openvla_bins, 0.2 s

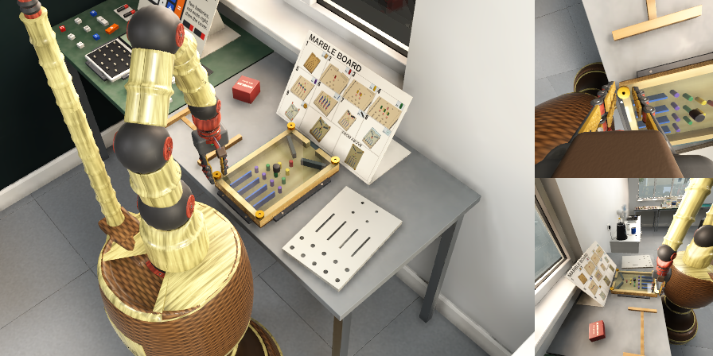R -151 -18 1887, 5 63 77, 87 -40 27, 34. Camera 1499, -5 -64 -77

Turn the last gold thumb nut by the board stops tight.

128 128 128 123 70 57 65
